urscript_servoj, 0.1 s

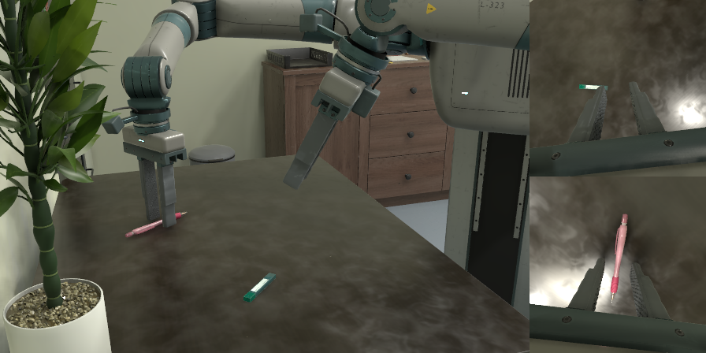R joints 107 70 -121 99 93 -74 40, 547 -517 18, -1 0 -100, -23 -97 0, 40. L joints 93 4 -85 90 89 -68 8, 585 -210 158, 10 -45 -89, -98 -21 0, 36. Torso joints 570. Camera 1248 127 408, -81 -48 -32, -50 86 -3
servoj([1.8663, 1.2215, -2.1131, 1.7247, 1.6319, -1.2987, 0.7034]) # right
rq_move(176) # right
servoj([1.6250, 0.0778, -1.4916, 1.5721, 1.5528, -1.1797, 0.1481]) # left
rq_move(183) # left
set_torso([0.570])

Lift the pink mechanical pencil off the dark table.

servoj([1.8554, 1.2197, -2.1141, 1.7232, 1.6265, -1.2853, 0.7054]) # right
